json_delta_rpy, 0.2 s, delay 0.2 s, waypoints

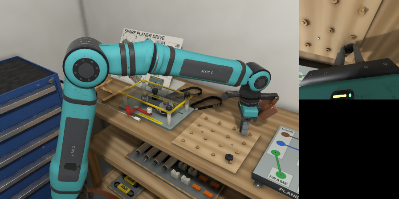R 506 -551 27, 0 0 -100, 95 32 0, 26. Camera -297 -589 612, 75 42 -51, 46 -89 -5

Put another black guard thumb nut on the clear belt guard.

{"arm": {"position": {"x": 0.0, "y": -0.4, "z": 8.4}, "rotation": {"roll": -0.1, "pitch": -0.1, "yaw": 0.0}, "grip": 0.00}}
